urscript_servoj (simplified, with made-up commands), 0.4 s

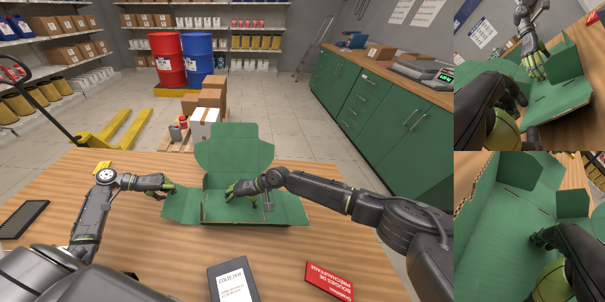R joints 72 13 -101 76 103 -39 -44, 443 85 815, 1 3 -100, -8 100 3, 96, tips 15 -11 122, 21 105 124, 4 106 125, -13 107 121, -28 104 102. L joints -5 31 31 91 98 -95 -79, 354 355 861, 21 -45 -86, -38 78 -50, 17, tips 17 -24 107, 17 -70 108, 6 -43 74, -9 -40 65, -21 -39 59. Torso joints 445. Base. Head 19 42. Camera 98 28 1420, 70 24 -67, 33 -94 0
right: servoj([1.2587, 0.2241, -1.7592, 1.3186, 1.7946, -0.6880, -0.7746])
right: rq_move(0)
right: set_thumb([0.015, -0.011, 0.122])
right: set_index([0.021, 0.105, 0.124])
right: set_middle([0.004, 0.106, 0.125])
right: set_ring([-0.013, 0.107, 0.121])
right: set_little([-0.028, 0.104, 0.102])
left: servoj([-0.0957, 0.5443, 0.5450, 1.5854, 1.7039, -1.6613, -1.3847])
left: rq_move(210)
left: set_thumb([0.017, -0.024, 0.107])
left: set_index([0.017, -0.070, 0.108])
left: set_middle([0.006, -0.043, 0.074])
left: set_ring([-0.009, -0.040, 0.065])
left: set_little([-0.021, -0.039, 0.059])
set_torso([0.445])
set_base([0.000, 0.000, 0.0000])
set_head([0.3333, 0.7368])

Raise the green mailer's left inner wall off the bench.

right: servoj([1.2463, 0.2096, -1.7793, 1.2931, 1.7857, -0.6992, -0.7771])
right: rq_move(26)
right: set_thumb([0.015, -0.008, 0.123])
right: set_middle([0.005, 0.097, 0.127])
right: set_ring([-0.012, 0.107, 0.122])
right: set_little([-0.028, 0.104, 0.103])
left: servoj([-0.0937, 0.5430, 0.5037, 1.4542, 1.6406, -1.6413, -1.5203])
left: rq_move(208)
left: set_thumb([0.017, -0.024, 0.106])
left: set_middle([0.006, -0.043, 0.073])
left: set_ring([-0.009, -0.040, 0.066])
left: set_little([-0.021, -0.039, 0.060])
set_base([0.000, 0.000, 0.0003])
